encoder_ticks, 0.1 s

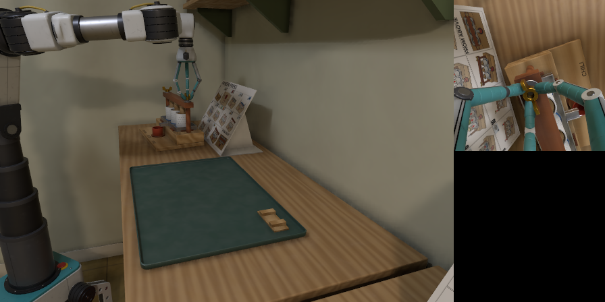R joints 101 68 -95 105 95 -94 -55, 540 -417 222, 0 0 -100, -4 100 0, 14, tips 0 -12 199, 12 7 200, -13 8 199. Torso joints 432. Base. Camera -574 -1146 426, 85 41 -32, 44 -90 1
3196,2819,969,3244,3123,980,1422,14,0,-12,199,12,7,200,-13,8,199,432,0,0,2048

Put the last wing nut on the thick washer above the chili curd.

3193,2814,972,3242,3124,979,1603,10,0,-5,197,-15,0,189,14,0,189,432,0,0,2048
